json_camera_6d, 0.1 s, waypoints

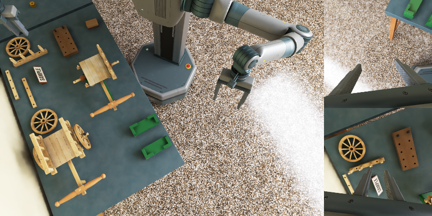R -731 -390 1114, 0 31 95, 100 -2 0, 36. L 295 -29 973, -1 58 81, -90 -35 24, 100. Base. Camera 1136, 0 -31 -95
{"right": {"position": [-0.731, -0.390, 1.114], "rotation": [-0.021, -0.950, 0.312, 1.000, -0.022, 0.002], "gripper": 0.036}, "left": {"position": [0.295, -0.029, 0.973], "rotation": [-0.427, 0.734, -0.529, -0.904, -0.355, 0.238], "gripper": 0.100}, "base": [0.000, 0.000, 0.000]}

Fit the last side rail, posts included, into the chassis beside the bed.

{"right": {"position": [-0.767, -0.372, 1.106], "rotation": [0.351, -0.891, 0.290, 0.936, 0.331, -0.115], "gripper": 0.036}, "left": {"position": [0.296, -0.029, 0.973], "rotation": [-0.427, 0.734, -0.529, -0.904, -0.355, 0.237], "gripper": 0.100}, "base": [0.000, 0.000, 0.000]}
